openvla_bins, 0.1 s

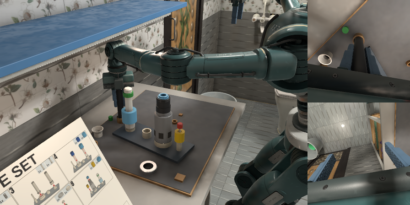R 375 -379 1247, 1 89 46, -45 41 -79, 110. L -129 2 1061, 2 89 45, 99 -9 14, 23. Base. Camera 1427, -1 -89 -46

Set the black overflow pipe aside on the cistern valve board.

128 128 128 128 128 128 255 128 125 127 128 128 128 32 128 128 128
